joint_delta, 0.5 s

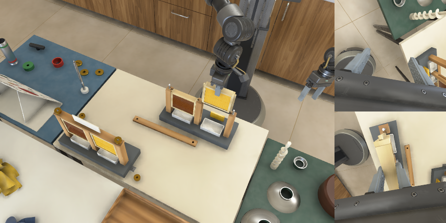R joints 100 -2 -119 52 -73 26 -112, 645 -85 319, 0 0 -100, 98 -21 0, 26. L joints 73 57 -99 119 -51 -29 1, 471 296 188, 33 -19 -93, 58 -73 36, 86. Torso joints 910. Base. Camera 1404 -72 1210, -55 -17 -82, -28 96 -1

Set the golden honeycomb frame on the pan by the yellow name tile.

R494496499499504493504494 L500500500500500500500500 B500500500
